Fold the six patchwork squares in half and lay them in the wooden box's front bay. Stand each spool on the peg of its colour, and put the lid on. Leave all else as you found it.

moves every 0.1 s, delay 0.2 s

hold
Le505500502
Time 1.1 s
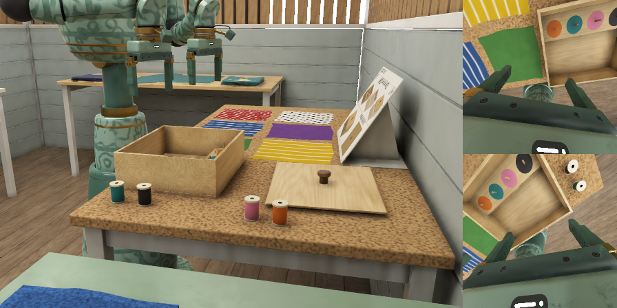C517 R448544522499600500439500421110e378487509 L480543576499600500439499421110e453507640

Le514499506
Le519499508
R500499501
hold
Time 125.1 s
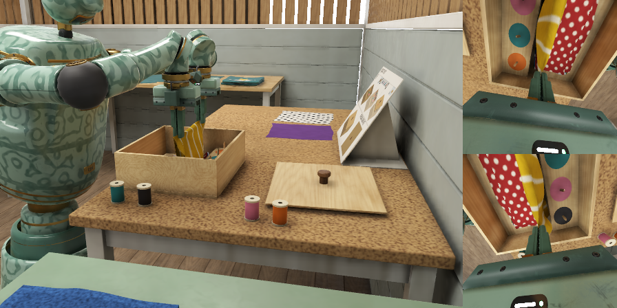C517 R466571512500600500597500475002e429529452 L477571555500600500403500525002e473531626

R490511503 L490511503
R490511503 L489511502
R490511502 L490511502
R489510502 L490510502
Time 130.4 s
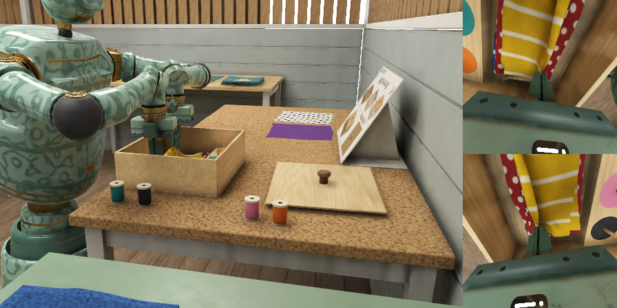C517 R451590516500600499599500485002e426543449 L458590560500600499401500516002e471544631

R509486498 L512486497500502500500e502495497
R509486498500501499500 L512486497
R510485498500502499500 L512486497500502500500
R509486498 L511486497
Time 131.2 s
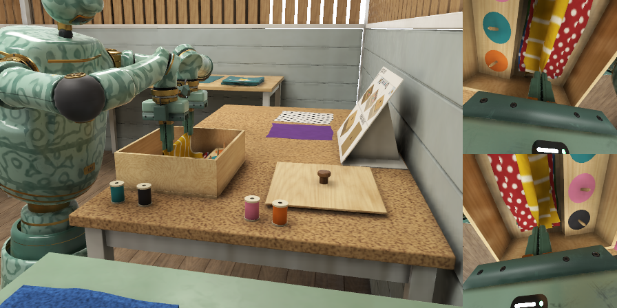C517 R459579514500600500598500479002e427534450 L469579557500600499402500520002e473537629

R509486497500502500500 L512487497500502499500
R510486497 L512486497500502500500
R510487498499502499500 L512487497500502500500
R509487498499502499500 L512487497
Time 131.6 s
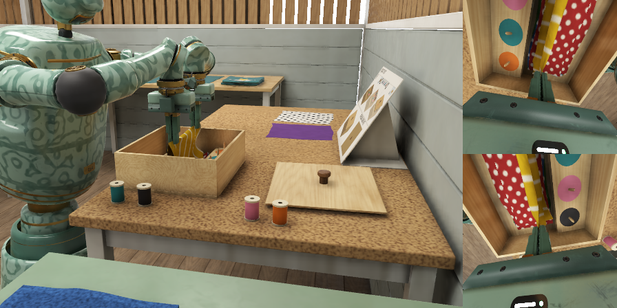C517 R463574512500600500597500477002e428531451 L474574556500600500403500523002e473533628

R507488499500502500500 L510487498500501499500
R506489499 L508489499500501500500
R504491499 L505492499500501500500
R502493499 L503494499
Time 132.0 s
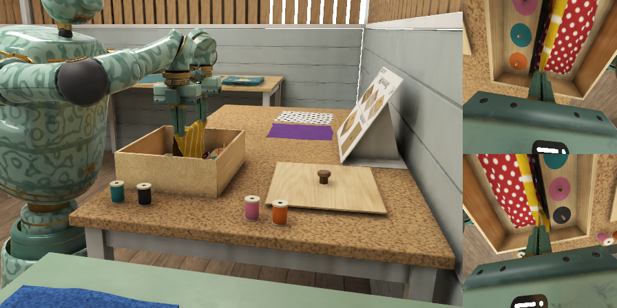C517 R467569512500600499597500474002e429527452 L479569555500600500403500525002e473530626

hold
hold
R500500500500501500500
hold
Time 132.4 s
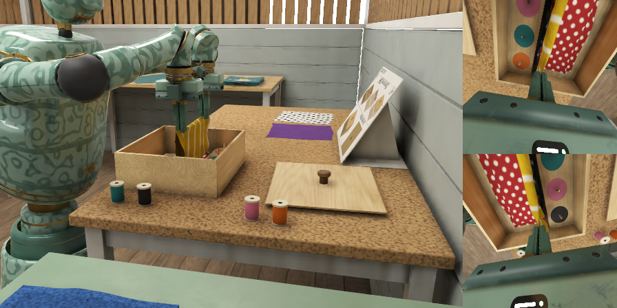C517 R468567511500600499597500474002e429525453 L480567554500600500403500525002e473528625

hold
hold
hold
hold
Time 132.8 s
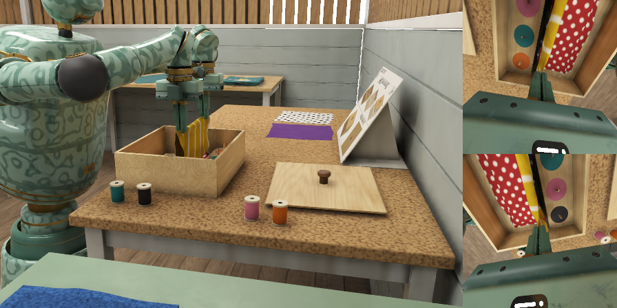C517 R468567511500600500596500474002e429525453 L480567554500600500403500525002e473528625

hold
R498502500 L498501500
R497504500 L497504501
R496508501 L495507501
R495510501501499500500 L492509501e500510501
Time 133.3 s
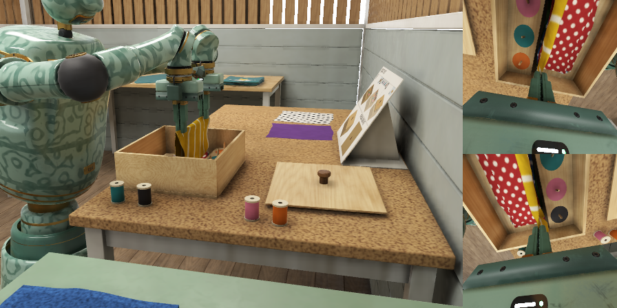C517 R468567511500600500596500474002e429525453 L480567554500600500403500525002e473528625

R493511501 L491510501
R492510502500499500500 L490510502
R492510502 L490510502500499500500
R492510502500499500500 L490510503
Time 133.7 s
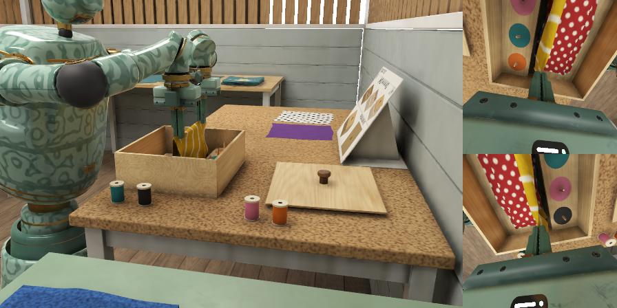C517 R466571512500600500597500474002e428528451 L477571555500600500403500525002e473532626

R492510502 L491509503
R491509502500499500500e499511498 L490509502500499500500
R491509502500499500500 L490509502
R492509502500499500500 L490510502
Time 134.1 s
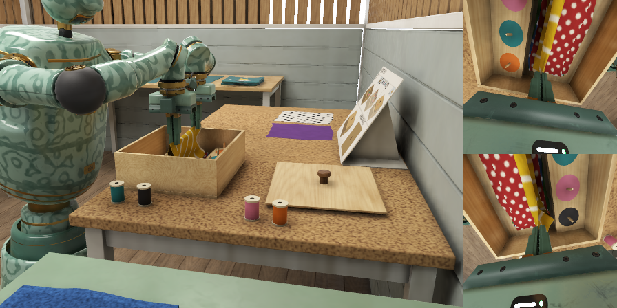C517 R463575512500600500597500475002e428531451 L474575556500600500403500524002e473534627

R492509502500499500500 L490509502500499500500
R491510503500499500500 L490509503
R491510502500499500500 L490509503500499501500
R491509502 L490510503
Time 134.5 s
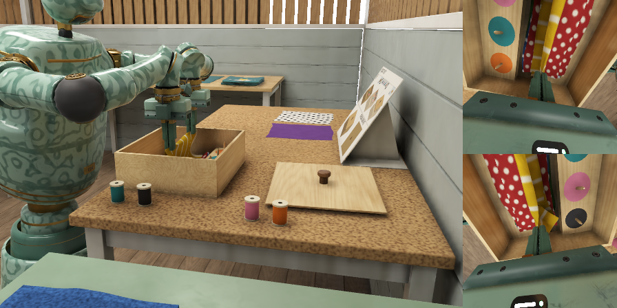C517 R460579513500600500597500477002e427535450 L470579557500600500403500523002e473537628

R492509502500499500500 L490510502500499500500
R492509502 L490509502
R491510502500498500500 L490509502500499500500
R491509502 L490509502
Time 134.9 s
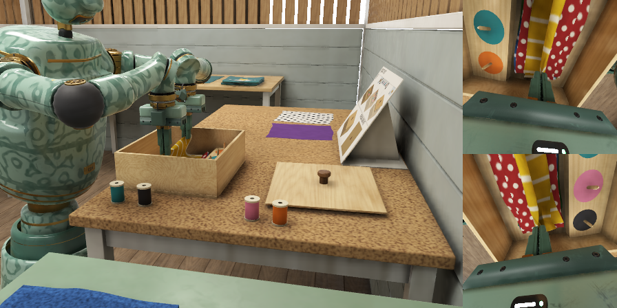C517 R457584514500600500598500478002e427538449 L466584558500600500402500522002e472539630

R491509503 L490509502500499500500
R492509502500499500500 L490509503
R492509502 L490509503500499500500
R492509502 L490510503
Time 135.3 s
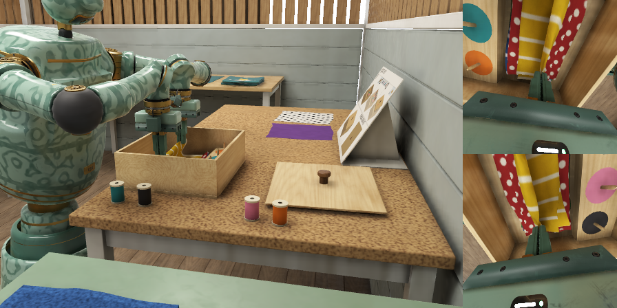C517 R453588515500600500598500480002e426541449 L462588559500600500402500520002e472542630

R492509502500499500500 L490509502500499500500e498511500
R491509503 L490509502500499500500e498510500
R492508502500499500500 L491508502500499500500
R493507502 L493507502500499500500
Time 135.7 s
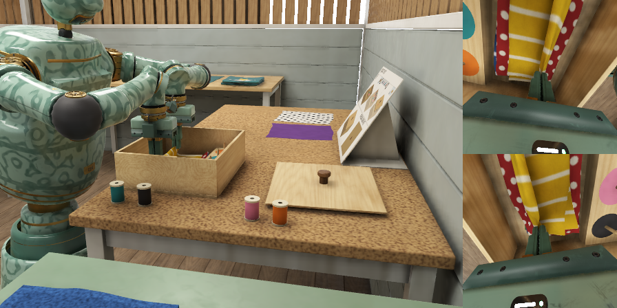C517 R450592516500600500598500481002e426544449 L458592560500600499402500519002e471545631

R495505501 L495505502
R497503501500499500500 L496503501
hold
L499500500
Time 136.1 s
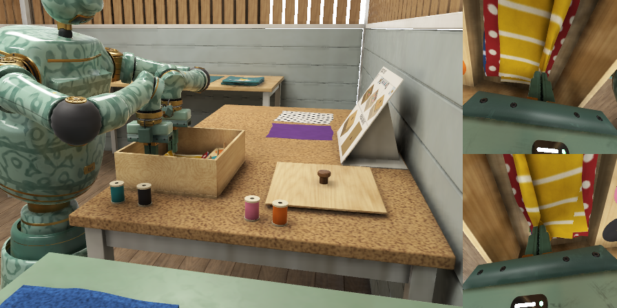C517 R447595517500600500598500482002e425546449 L455595561500600500402500518002e471547631

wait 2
R498500500500501500500 L499499500
R497499500 L498499500
R495498501500501500500 L497498501501501500500
R493498502500502500500 L496498501501502500500
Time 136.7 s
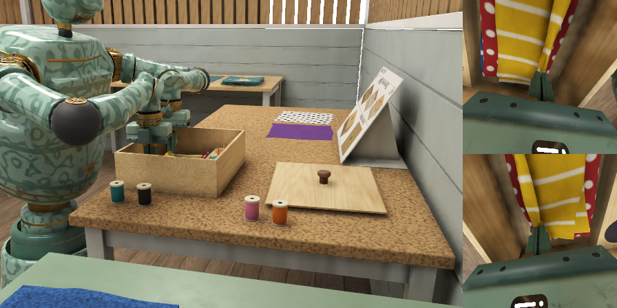C517 R447595517500600500598500482002e425546449 L454595561500600499402500518002e471548631

R492498502500502500500 L496498501500502500500
R492498501500502500500 L496499501500502500500
R492498501501503500500 L496499501500502500500
R492499502 L496499501500502500500
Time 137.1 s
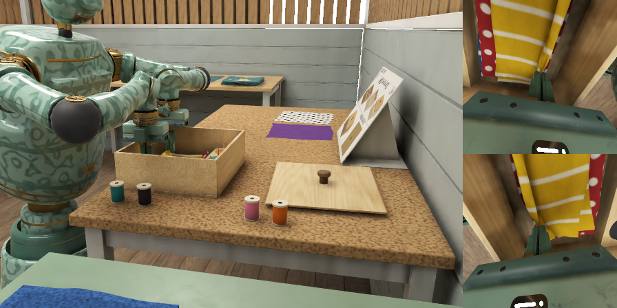C517 R444595518500600500598500480002e425545449 L453595561500600500402500520002e471547631

R492500502500502500500 L495500501500502500500
R492501502500502500500 L495501501500502500500
R493501501500502500500 L496501501500502500500
R495501501 L497501501500502500500
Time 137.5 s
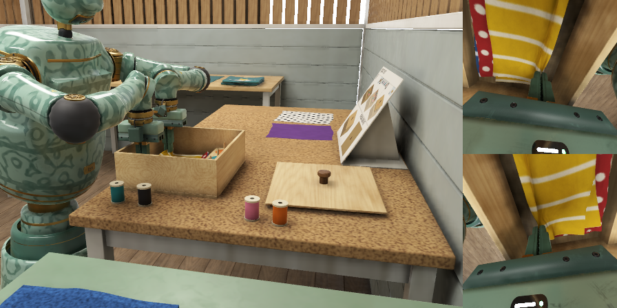C517 R441595518500600500597500476002e425544448 L451595561500600500403500523002e471547631

R496501501500501500500e500504501 L497500500
R497500501 L498500500
hold
hold
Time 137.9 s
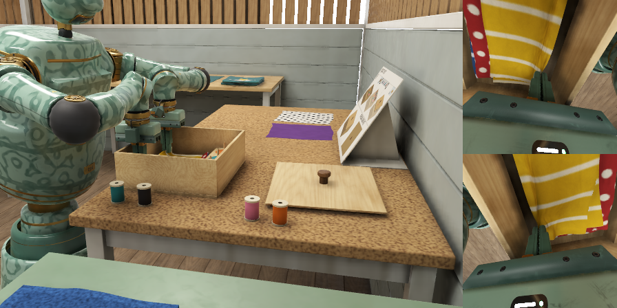C517 R439595519500600500597500474002e425545448 L450595562500600500403500525002e471547631

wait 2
R499500501499500500510 L499499500500501500510
R499499501499500500512 L499498501500501500512
R499498501
R499497500 L500497500
